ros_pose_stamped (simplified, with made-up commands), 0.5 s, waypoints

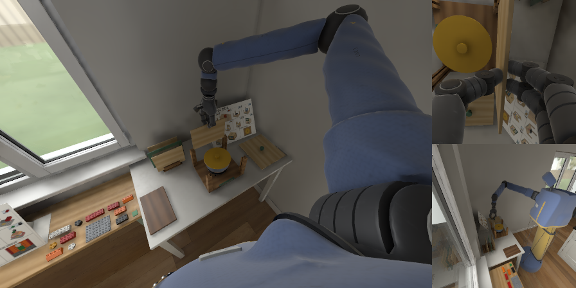R 773 -264 349, 12 1 -99, 98 14 12, 1, tips 0 -12 176, 15 12 178, -15 11 178. Base. Head -23 47. Camera 131 -39 913, 62 -27 -74, -40 -92 0
pose: {position: {x: 0.7731, y: -0.2643, z: 0.3494}, orientation: {x: 0.655, y: 0.753, z: 0.041, w: 0.042}}
gripper: {position: 0.0008}
thumb: {thumb_x: 0.0000, thumb_y: -0.0118, thumb_z: 0.1764}
index: {index_x: 0.0152, index_y: 0.0117, index_z: 0.1775}
middle: {middle_x: -0.0152, middle_y: 0.0113, middle_z: 0.1782}
base: {forward: 0.0000, left: 0.0000, turn_left: 0.000}
head: {pan: -0.406, tilt: 0.822}

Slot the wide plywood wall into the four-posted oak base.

pose: {position: {x: 0.7730, y: -0.2638, z: 0.2363}, orientation: {x: 0.655, y: 0.753, z: 0.041, w: 0.042}}
gripper: {position: 0.0000}
thumb: {thumb_x: 0.0000, thumb_y: 0.0015, thumb_z: 0.1707}
index: {index_x: 0.0152, index_y: 0.0019, index_z: 0.1736}
middle: {middle_x: -0.0152, middle_y: 0.0009, middle_z: 0.1742}
head: {pan: -0.403, tilt: 0.820}
